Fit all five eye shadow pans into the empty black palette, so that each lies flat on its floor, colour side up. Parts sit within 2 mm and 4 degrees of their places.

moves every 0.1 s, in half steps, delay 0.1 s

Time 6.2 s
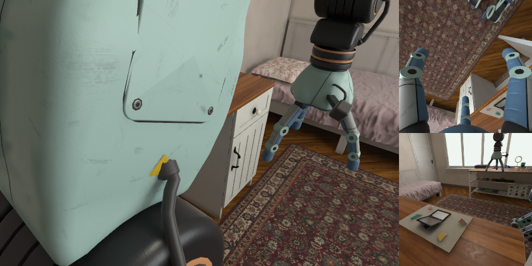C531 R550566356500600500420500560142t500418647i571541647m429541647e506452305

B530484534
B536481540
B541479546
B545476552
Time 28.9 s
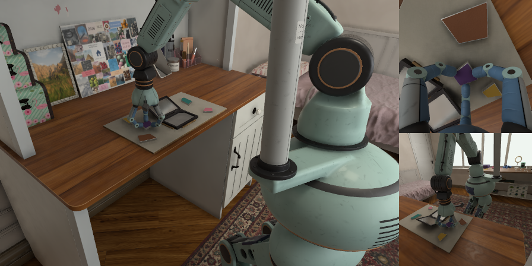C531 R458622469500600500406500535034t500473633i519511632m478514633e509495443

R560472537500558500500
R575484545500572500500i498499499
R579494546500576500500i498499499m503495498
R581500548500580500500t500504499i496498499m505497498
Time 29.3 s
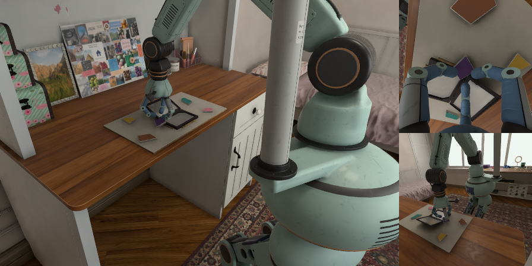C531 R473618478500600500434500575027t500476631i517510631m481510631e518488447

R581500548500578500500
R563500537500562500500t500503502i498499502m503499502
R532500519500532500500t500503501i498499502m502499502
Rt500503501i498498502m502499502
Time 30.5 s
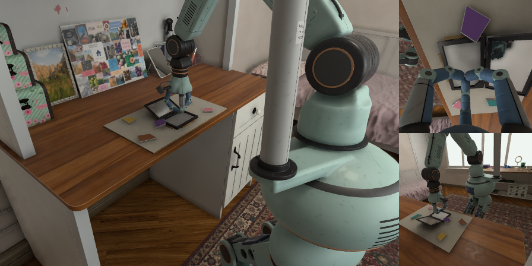C531 R485618485499600500473500596001t500490632i506503633m493504633e525485452

R500496500t500485501i516510499m485509499
R500490500t500479500i520512499m482511499
R500488500i517510500m484509500
R500488500
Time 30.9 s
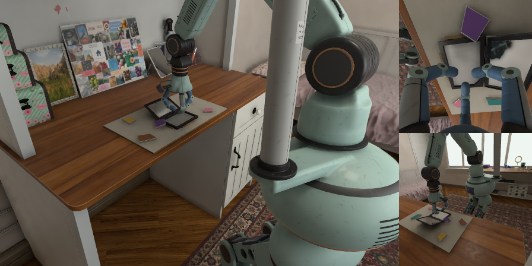C531 R485616485499600500473500596039t500471633i523513632m477513632e525484451

R500488500499500499500m496503500
R500488500
R500492500
R500496500501500499500
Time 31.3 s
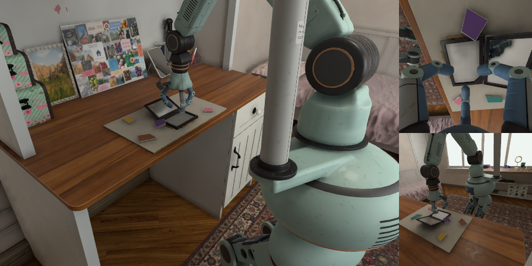C531 R485614485500600500473500596047t500468632i527516633m473516632e526483450

R500500500
hold
Rt500501500i499500500
R490502493501492499500i497498499m503498499
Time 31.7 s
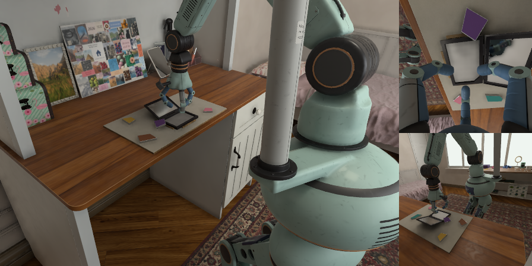C531 R486614485500600500473500596047t500469632i527516633m473516632e526483450

R479506484504480496500i499500500m500499500
R464512471509464492500t500501500i498499499m502498499
R450516459513450488500t500500501i501500500m499501500
R443518452515446483500t500499500
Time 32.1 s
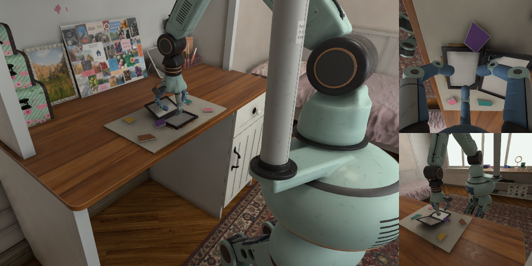C531 R479616480505600507450497586044t500470633i526515632m474514632e519485446

R443518452513446482500t500499500m499501501
R454514463510456485500
R468510475506468489500
R485506487502484493500t500501500
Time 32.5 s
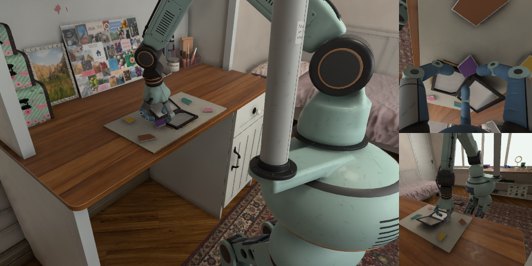C531 R470619472513598517426498567046t500469633i526515632m473516633e511489440

hold
R500500500500500500500
hold
hold
R500508503
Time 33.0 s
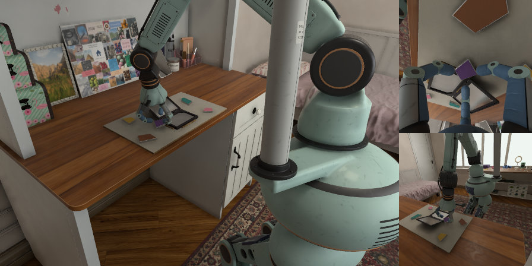C531 R468619471514597518423499563045t500469633i527515632m473516633e509491439

R501516507501500499500
R501522507
R503522506
R503514503
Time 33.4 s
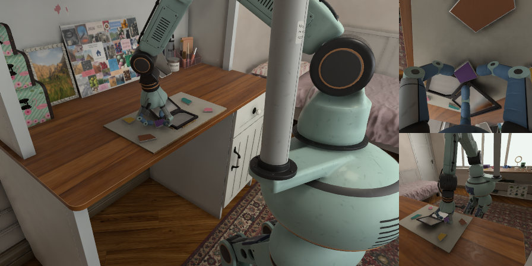C531 R469623473515597518423500564045t500469633i527515632m473516633e508494440

hold
hold
hold
Rt500503500i496498501m504497500
hold
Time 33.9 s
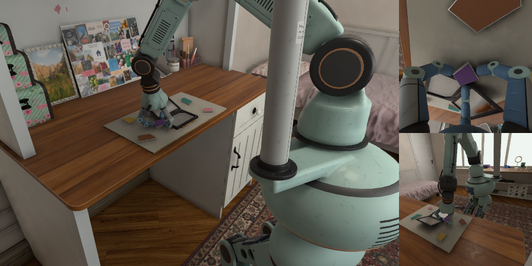C531 R469624473514597518423499563044t500470633i526515633m474515633e508494440

Rt500506500i496498500m504497500
Rt500505500i495497500m505498500
Rt500504500i495497500m505498500
Rt500499500i495497500m500500499
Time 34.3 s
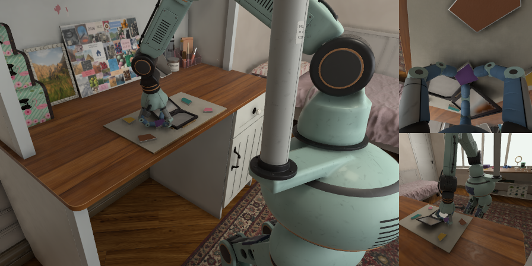C531 R469624473514597518423499563035t500474633i522512633m478514633e508494440

Rt500501498i497499498m503497497
Rt500503497i496498496m506496496
R501496501501502501500i498499498m505497498
R505482506500506503500i499499499m504496498
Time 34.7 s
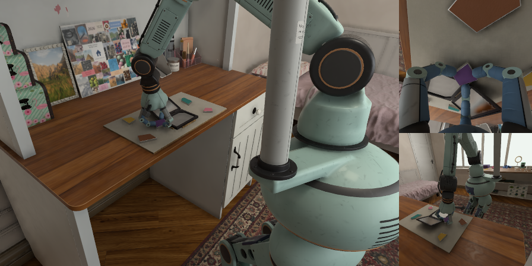C531 R469624473514597518423499564034t500473633i519511632m478514633e508494440

R518474513498518507500
R540480528495538513500
R560492540494556517500
R568498549492568518500
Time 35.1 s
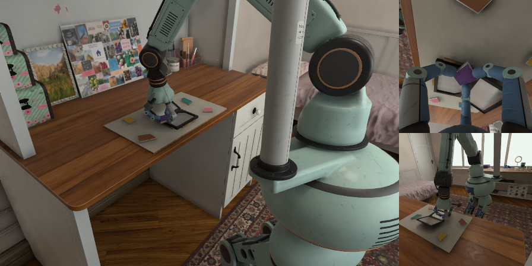C531 R475620477511598514438495578034t500474632i520511632m478514633e512490442

R569500547491568517500i498498499m504494497
R568500546490568515500
R561500544490562512500t500505498i497498498m505494496
R547504532491546508500
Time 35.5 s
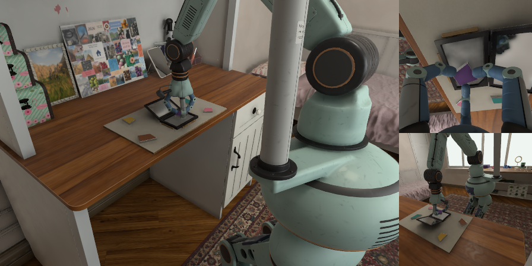C531 R491620487502600503489497599034t500473633i519511632m478513633e526486453

R529506519494528505500
R513506507497512503500
R504504502500504500500
R500502500
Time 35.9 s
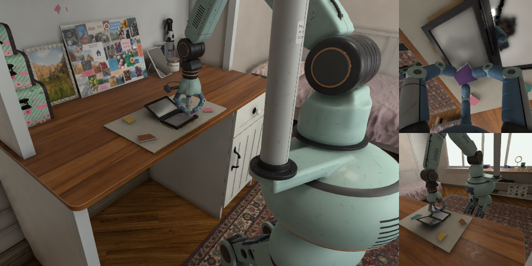C531 R495621490500600500503500600034t500473633i519511632m478513633e528486456

hold
Ri498499499m505493497
hold
hold
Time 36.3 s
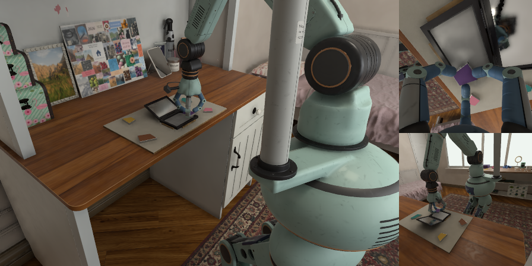C531 R495621490500600500503500600034t500473633i519511632m478513633e528486456

R499504501503500503500
R497506503
R499508501
R500510500501498501500
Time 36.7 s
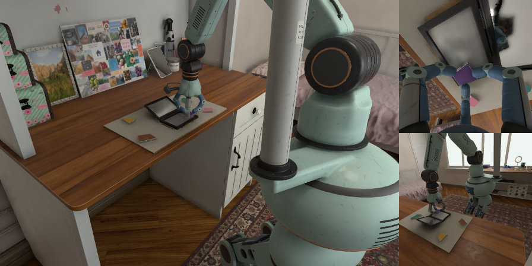C531 R494622490499600502503498600034t500473633i519511632m478513633e528486456

R500508500
R500504500
R501502501
hold
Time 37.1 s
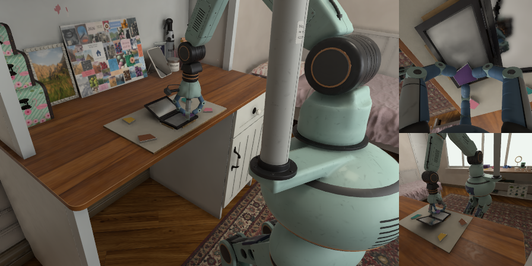C531 R494624490498600502502498600034t500473633i519511632m478513633e528487456

Ri499499500m505493496
hold
hold
Rt500503499i500499500m503496498
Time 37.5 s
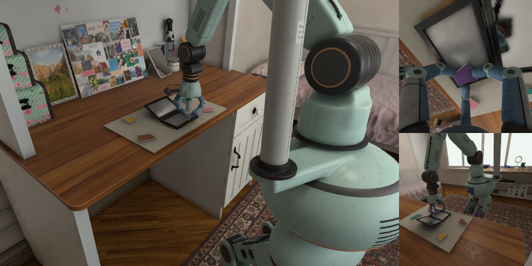C531 R494624491498600502502498600034t500473633i519511632m478513633e528487456

Rt500501500i500500499m501499500
Rt500498500i502501500m498501500
Rt500496500i503502500m496502500
Rt500495500i507504501m495503500
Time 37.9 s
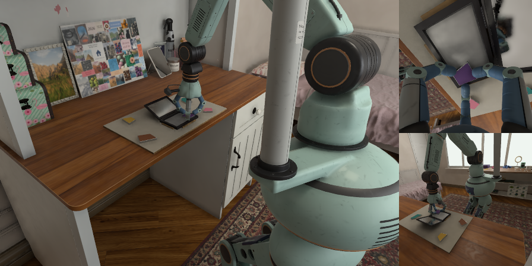C531 R494624491498600502502498600037t500471633i521511632m476514633e528487456

Rt500497500
R500494503i504503500
R500482508500494500500
R499476528500480497500t500501500
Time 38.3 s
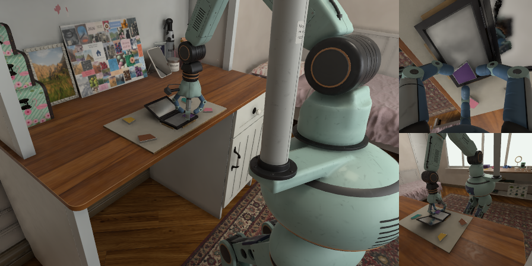C531 R494622491498600502500498600046t500468633i526515632m473516633e528486456

R497484558500458497500m501500499
R496494583500442497500
R496500595500434497500
R496502595500432497500
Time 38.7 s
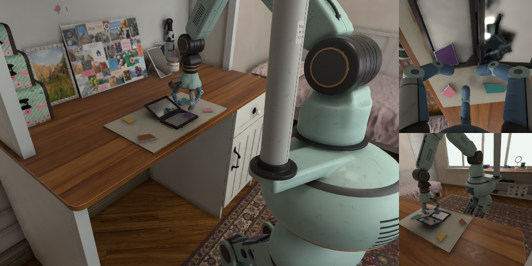C531 R494620507499600501463499593046t500469633i527515632m474516632e530492462

R496502592499432499500
R496502581499442499500
R498506557501460499500
R498510530501478499500
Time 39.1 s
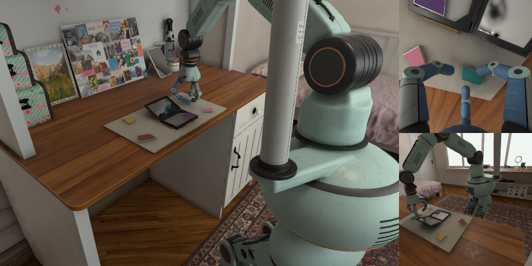C531 R493620524500600500428500570046t500469633i527515632m474516632e530502468

R500506511500490500500
hold
hold
hold
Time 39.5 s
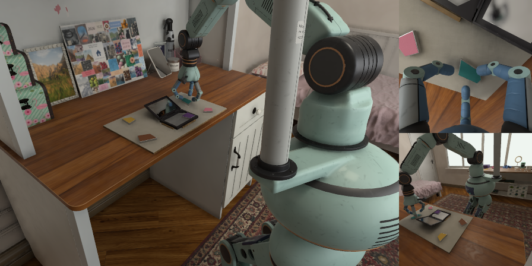C531 R493621525500600500425500566046t500469633i527515632m474516632e530504469

R500510500
R499518501
R499520501
R500518500
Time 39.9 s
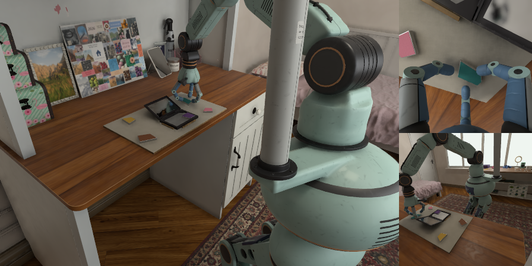C531 R493623525500600500425500567046t500469633i527515632m474516632e530505470

R501510499
R501504499
hold
hold
Rt500503499i496498500m504497500
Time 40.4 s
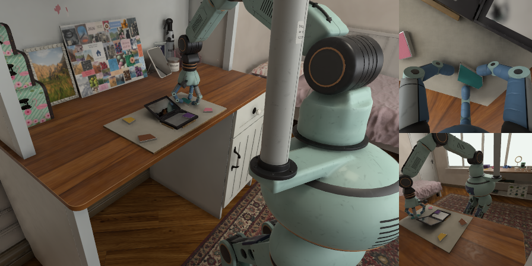C531 R493625525500600500425500567046t500469633i527515632m474516632e530506470

hold
Ri496498500m504497500
Rt500506500i496498500m504498500
Ri496498500m504498500
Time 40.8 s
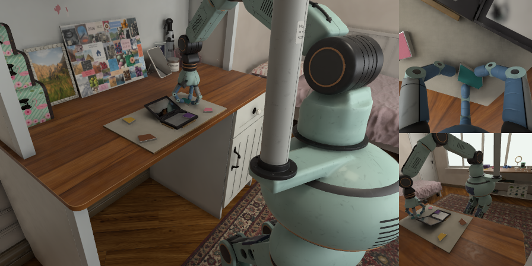C531 R493625525500600500425500567038t500472632i523513632m477513632e530506470

Ri500501500m500501500
Rt500503500i500500499m500500499
Rt500503500
Rt500503500
Rt500498500
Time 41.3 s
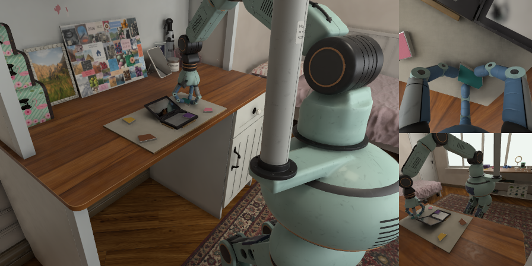C531 R493625525500600500425500567033t500478633i523513632m477513633e530506470

Rt500500499i496498499m504498499
Rt500502498i494497497m506497497
R499490499501502499500
R499472496500506500500
R495462480500522500500
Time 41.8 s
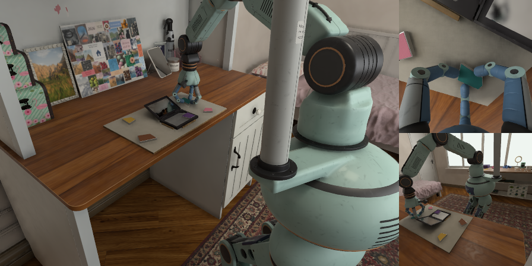C531 R493624525500600500426500568032t500479632i523512632m477511632e530504469

R489466456500550500500
R483480436500572500500
R481492430500582500500i494497497
R481498427499584501500
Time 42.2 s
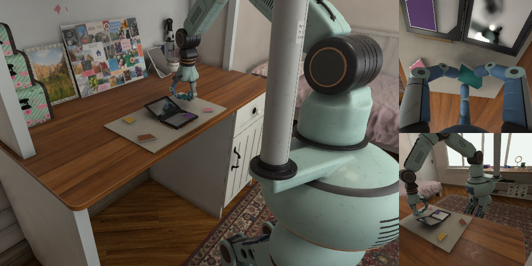C531 R491618516500600500452500588032t500479632i523512632m477511632e529497465

R482500426499586501500m506499498
R481498427500584500500t500501499
R482498429500584500500
R485504440499572501500m507499497
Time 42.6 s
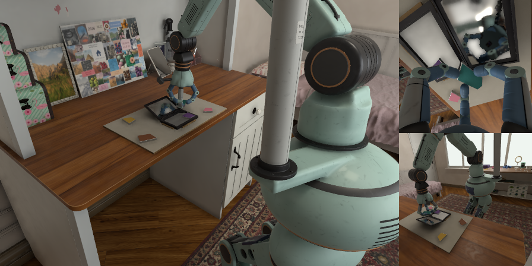C531 R487618501500600501514499599032t500479631i523512632m477511632e526491458

R489514456499552501500
R494516473500532500500
R497510489
R499504499i493498497m507500497
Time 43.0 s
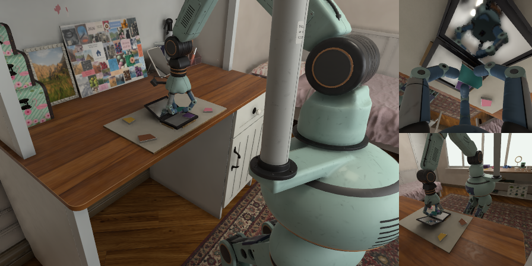C531 R484620490501600501553499585032t500479631i523512632m478511632e523489454

Rt500501500
hold
hold
R501502499501498501500
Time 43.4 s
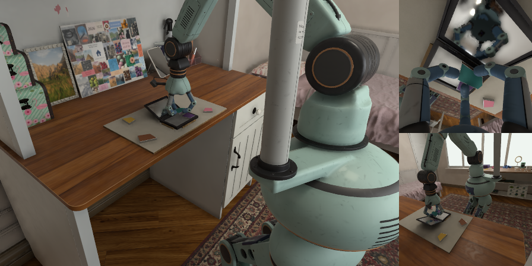C531 R484621490501600500553499585032t500479631i523512632m478512632e523490454

R501502499504494502500
R500502497503492500500
R500502497503494500500
R500508500503496500500
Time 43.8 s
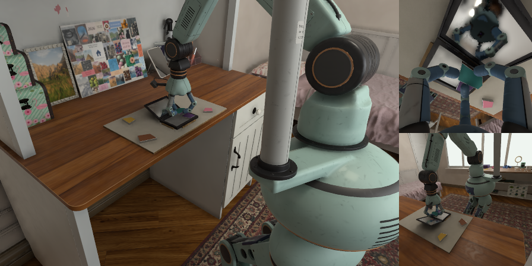C531 R484621490500600502550498587032t500479632i523512632m478512632e523489454

R500510500i492499497
R501508499
hold
hold
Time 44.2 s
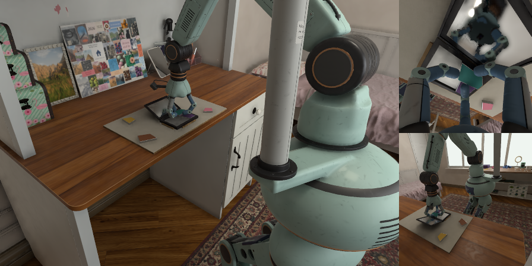C531 R484623490500600503548497588032t500480631i523512633m478512632e523490454

R501500499
R501502499499500499500
R500502500496500498500i492498496
R499502501494500497500
R500502503494500497500
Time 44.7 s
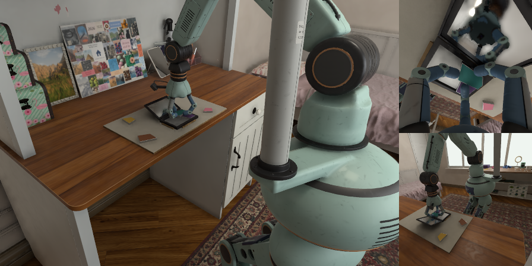C531 R485623490501600502548498588032t500480631i523512633m478512632e522491454

Ri492499496
hold
R499500501
hold
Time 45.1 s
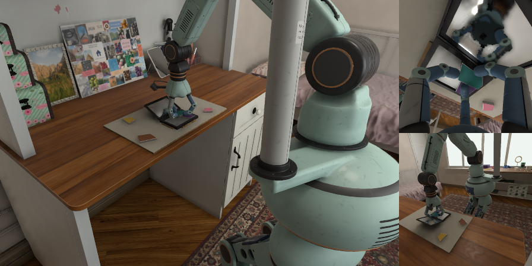C531 R484623490502600500548500588032t500480631i523512632m478512632e522492455

Rt500499500
hold
Ri494499497m506500497
Rt500501500i498500499m502500499
Rt500499500i501501500m499501500
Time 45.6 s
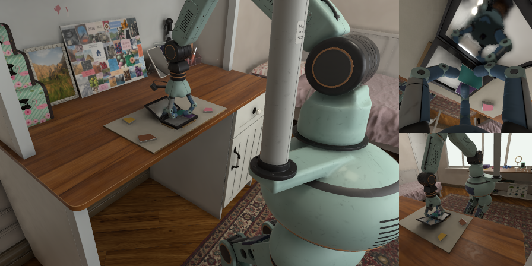C531 R484623490502600500548500588032t500479632i523512632m477512632e522492455

Rt500497500i503502500m497502500
Rt500494500i505503500m495503500
Rt500492500
Rt500493501i502502500m498502500
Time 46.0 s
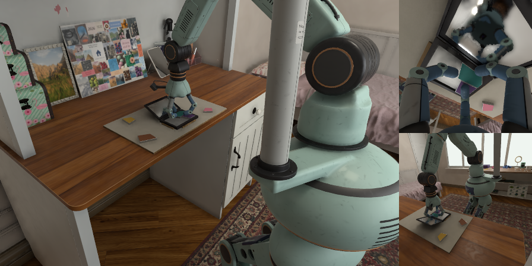C531 R484623490502600500548500588040t500475632i526514632m474514632e522492455

hold
hold
Rt500499500
R500498500
R496486493500504500500
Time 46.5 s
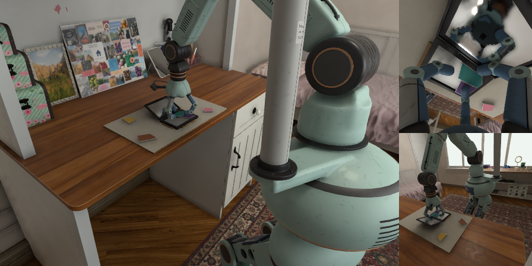C531 R484623490502600500548500588046t500469632i527515632m473515632e522492455

R489476480500508500500
R473480454500520500500
R457492428500532500500
R447500412501538501500
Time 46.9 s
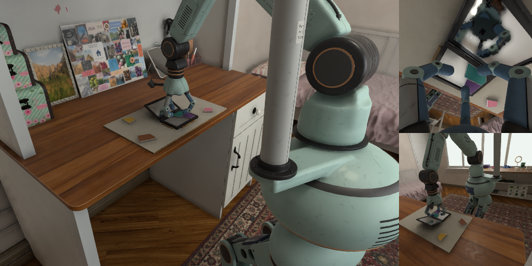C531 R482620485502600500555499584047t500469632i527515632m473515632e522489452

R447500409501538501500
R446500408499540501500
R445500406499540501500
R447502409500538503500
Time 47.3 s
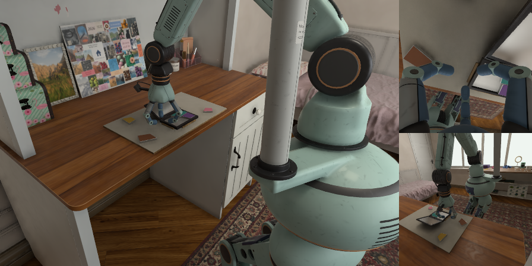C531 R470620466501600500576499565047t500469632i527515632m473515632e515487442

R451502419500536503500
R465504442499526501500
R478508465499516501500
R491508484
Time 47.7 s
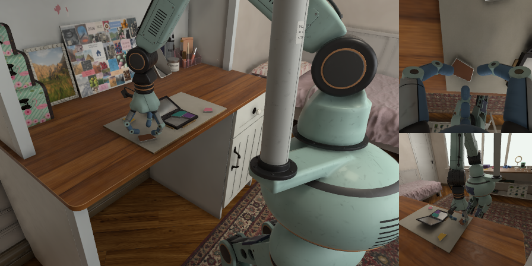C531 R460620450500600500590500544047t500469632i527515632m473515632e509488434

hold
R500500500500500500500
hold
hold
R500510503
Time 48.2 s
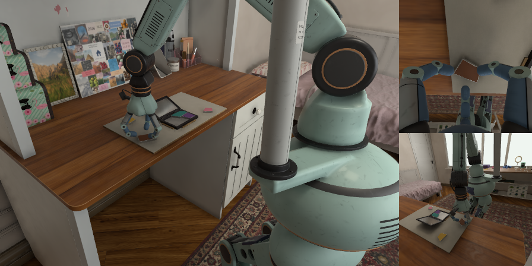C531 R458621448500600500591500541047t500469632i527515632m473515632e508489433

R498518504
R500522503
R500518500
R500512500
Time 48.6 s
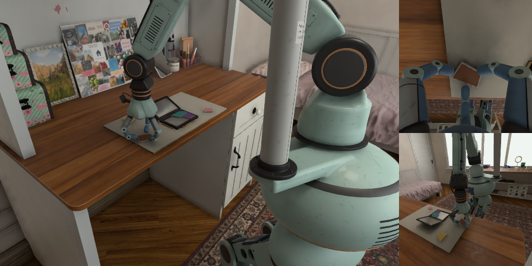C531 R458625448500600500591500541047t500469632i527515632m473515632e506491433

hold
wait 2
Rt500504500i496498500m504498500
hold
Ri496498500m504498500
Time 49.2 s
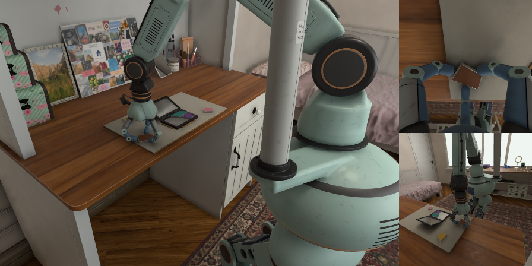C531 R458626448500600500591500541045t500469632i527515632m474515632e506492434

Rt500505500i500500501m502499500
Rt500505500m500501500
Ri500501500
Rt500499500i497499499m503498499
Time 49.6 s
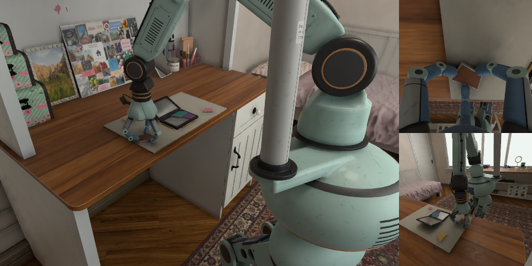C531 R458626448500600500591500541039t500475633i525514633m476514633e506492434

Rt500500499i494496497m506496497
R501492501
R503476506500498500500t500502498i493497497m507497497
R515470524500490500500
